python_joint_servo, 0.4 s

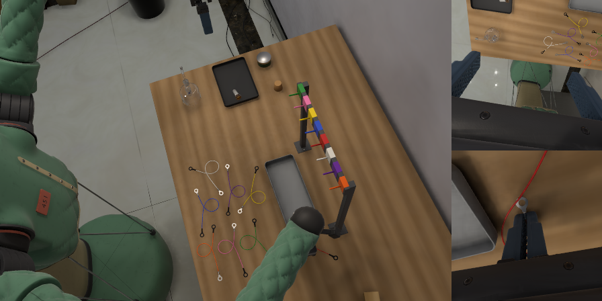R joints 105 39 -124 93 -76 69 46, 823 -245 813, -9 0 -100, 2 -100 0, 4. L joints 144 40 -118 95 -51 98 -132, 705 222 1355, 0 0 -100, 0 -100 0, 110. Torso joints 586. Camera 722 -570 2136, -4 46 -89, 97 -18 -14
right.servo_j([1.828, 0.687, -2.158, 1.627, -1.319, 1.200, 0.798])
right.gripper.move(0.004)
left.servo_j([2.515, 0.700, -2.051, 1.657, -0.882, 1.704, -2.311])
left.gripper.move(0.110)
torso.move(0.586)

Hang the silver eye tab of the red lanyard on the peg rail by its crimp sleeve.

right.servo_j([1.833, 0.693, -2.160, 1.630, -1.311, 1.198, 0.866])
right.gripper.move(0.000)
